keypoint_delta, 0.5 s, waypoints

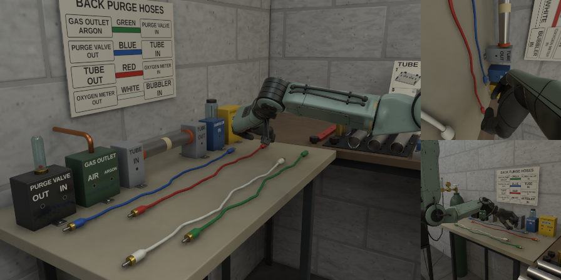R 142 284 1099, 44 63 64, -83 0 56, 13, tips 22 33 129, 23 77 130, 8 53 89, -13 48 80. Base. Camera 1207, 0 25 97, 100 1 0

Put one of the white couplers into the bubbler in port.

R503506498496497505503497500t500503500i500500500m500500501r499500500 B499500500
